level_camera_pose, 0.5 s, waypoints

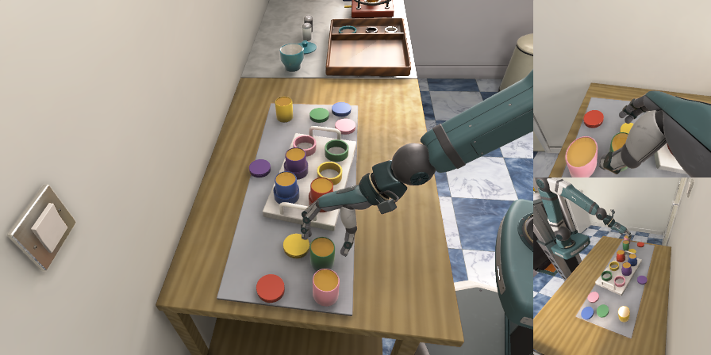R 57 682 462, -27 86 -42, -84 0 54, 71, tips 15 4 125, 22 90 126, 4 90 126. Base. Camera 806, -7 72 69, 100 10 0
R514671366473586458416500554071t500500500i500500500m500500500 B500500500

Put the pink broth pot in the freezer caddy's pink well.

R513675351478587455410500544071i500501500m500501500
